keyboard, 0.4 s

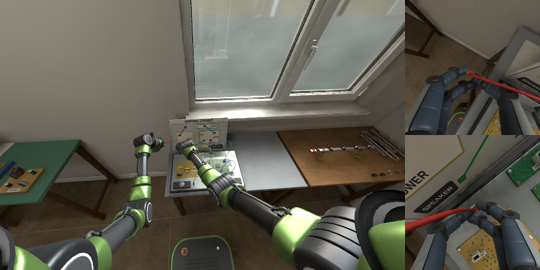R -111 847 576, 20 94 28, 87 -4 -50, 0, tips 0 -8 144, 12 14 147, -12 -3 141. L -318 773 562, -28 91 31, 86 9 50, 0, tips 0 7 142, 12 -14 148, -12 4 141. Base. Camera 1668, 0 74 67, 100 0 0

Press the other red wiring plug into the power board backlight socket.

R> a1 f2 s2
